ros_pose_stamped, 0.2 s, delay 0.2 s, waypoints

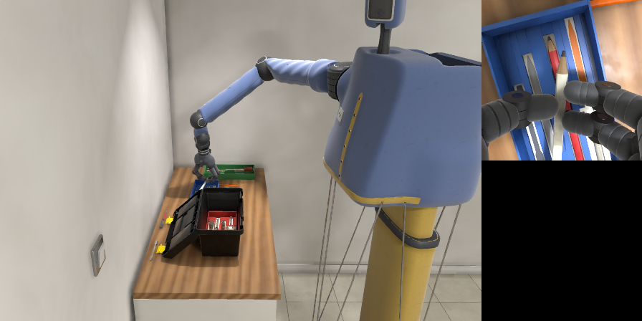R 587 -733 80, -9 -17 -98, -89 46 0, 3, tips 0 -14 159, 15 11 160, -15 11 160. Base. Camera 718 1294 1061, -14 -91 -39, -99 15 1
pose: {position: {x: 0.5867, y: -0.7325, z: 0.0802}, orientation: {x: 0.518, y: -0.850, z: 0.051, w: 0.083}}
gripper: {position: 0.0027}
thumb: {thumb_x: 0.0000, thumb_y: -0.0142, thumb_z: 0.1588}
index: {index_x: 0.0152, index_y: 0.0110, index_z: 0.1602}
middle: {middle_x: -0.0152, middle_y: 0.0110, middle_z: 0.1602}
base: {forward: 0.0000, left: 0.0000, turn_left: 0.000}

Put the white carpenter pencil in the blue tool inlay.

pose: {position: {x: 0.6081, y: -0.7428, z: 0.0795}, orientation: {x: 0.607, y: -0.788, z: 0.068, w: 0.082}}
gripper: {position: 0.0000}
thumb: {thumb_x: 0.0000, thumb_y: -0.0093, thumb_z: 0.1564}
index: {index_x: 0.0152, index_y: 0.0071, index_z: 0.1584}
middle: {middle_x: -0.0152, middle_y: 0.0072, middle_z: 0.1584}
base: {forward: 0.0000, left: 0.0000, turn_left: 0.001}
